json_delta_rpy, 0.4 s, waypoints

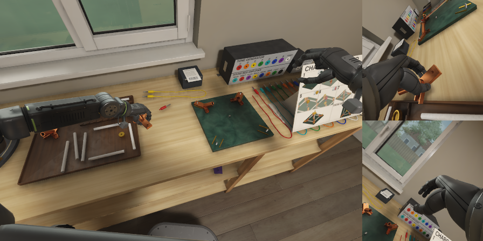R 511 -288 371, 58 27 -77, 70 32 64, 28, tips 13 19 105, 20 59 105, 5 60 105, -8 34 55, -18 33 50. L 545 201 66, 5 -3 -100, -71 70 -5, 22, tips 12 -22 104, 20 -57 105, 5 -57 106, -8 -35 47, -18 -35 43. Base. Head 4 52. Camera 128 5 624, 61 4 -79, 7 -100 0

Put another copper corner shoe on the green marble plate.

{"right": {"position": {"x": -0.2, "y": -0.4, "z": 0.0}, "rotation": {"roll": 0.0, "pitch": -0.1, "yaw": 0.0}, "thumb": {"thumb_x": 0.1, "thumb_y": 0.0, "thumb_z": 0.0}, "index": {"index_x": 0.0, "index_y": -0.5, "index_z": 0.0}, "ring": {"ring_x": 0.0, "ring_y": 0.0, "ring_z": -0.6}, "little": {"little_x": 0.1, "little_y": 0.1, "little_z": 0.0}}, "left": {"position": {"x": -19.2, "y": -141.6, "z": 0.3}, "rotation": {"roll": 1.6, "pitch": -2.2, "yaw": -30.9}, "grip": 0.09, "thumb": {"thumb_x": 2.8, "thumb_y": -28.0, "thumb_z": -11.0}, "index": {"index_x": -1.6, "index_y": 13.3, "index_z": -4.1}, "middle": {"middle_x": -0.8, "middle_y": 15.2, "middle_z": -6.7}, "ring": {"ring_x": -0.1, "ring_y": 0.7, "ring_z": 0.6}, "little": {"little_x": 0.2, "little_y": 0.0, "little_z": 0.0}}, "base": {"forward": 0.0, "left": -0.1, "turn_left": 0.0}, "head": {"pan": -0.1, "tilt": 0.0}}
